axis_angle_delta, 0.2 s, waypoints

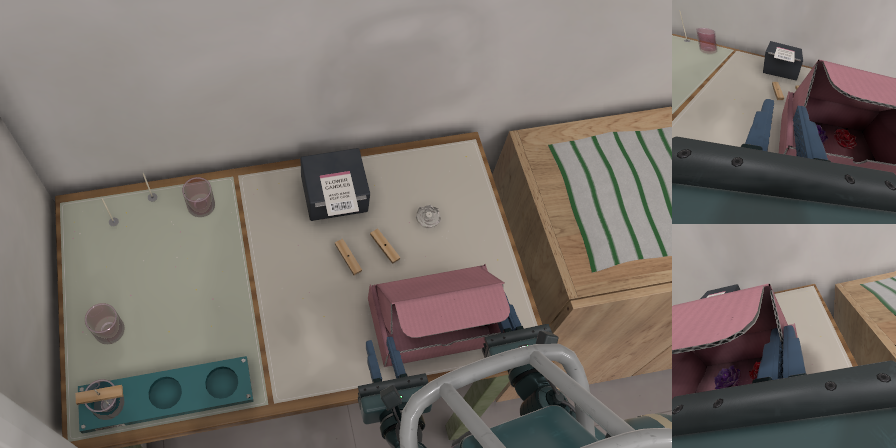R 421 -184 121, 98 2 -19, 2 -100 2, 2. L 374 40 132, 97 1 -22, 0 -100 -1, 24. Base. Camera -2 217 1353, 45 -11 -89, -19 -98 2

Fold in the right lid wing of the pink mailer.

right position: 0.1 0.0 -0.5; rotation: -0.29 0.95 -0.14 1.0; gripper: 0.0
left position: 2.1 1.6 0.6; rotation: 0.76 0.36 -0.55 10.2
base: 0.0 0.0 0.0
